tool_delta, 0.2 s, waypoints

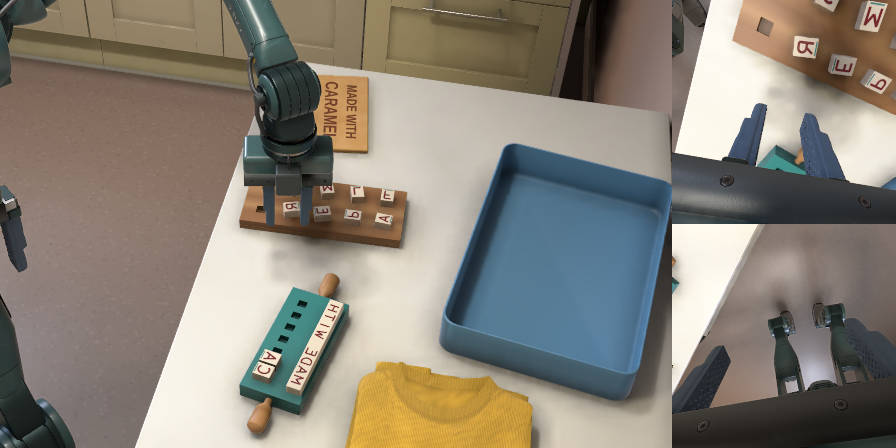R -326 796 680, 0 100 0, -80 0 -60, 110. L -27 1044 1026, 0 100 0, 100 0 5, 34. Camera 1120, 3 72 70, 100 -4 0

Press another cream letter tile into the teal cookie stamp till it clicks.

R500499500500500500500 L545506506500500489500
